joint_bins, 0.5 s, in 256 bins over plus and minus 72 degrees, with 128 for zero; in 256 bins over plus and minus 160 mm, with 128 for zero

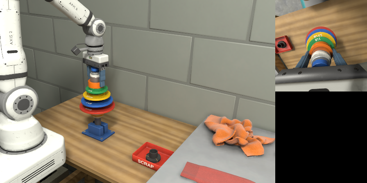R joints 10 -2 131 0 51 0, 387 -58 249, 0 0 -100, 17 99 0, 65. Torso joints 403. Camera -396 -773 643, 77 50 -38, 55 -83 2

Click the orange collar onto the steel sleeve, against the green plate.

128 127 127 128 130 128 127 127
